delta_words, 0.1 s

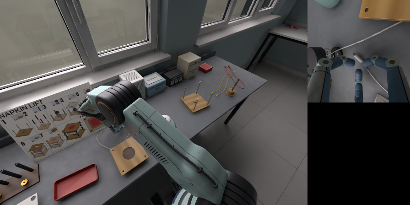R -199 691 439, 51 85 15, -81 53 -24, 20, tips 0 -18 132, 16 9 132, -16 9 132. Base. Camera 720, 0 74 68, 100 0 0

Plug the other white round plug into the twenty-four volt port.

R right 9 down 12 near 1 cw 1 open 1t500500500i501500500m499501500 B500500500
